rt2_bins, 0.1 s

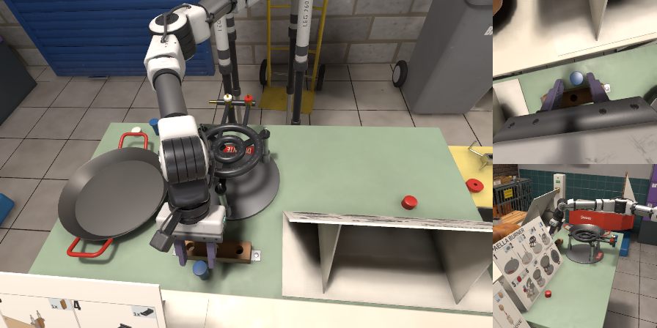R 974 -131 89, 37 -5 -93, -6 -100 3, 46. Base. Camera 1148 4 616, -61 -7 -79, -3 100 -7

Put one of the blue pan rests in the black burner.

0 129 128 127 128 128 128 149 128 128 128
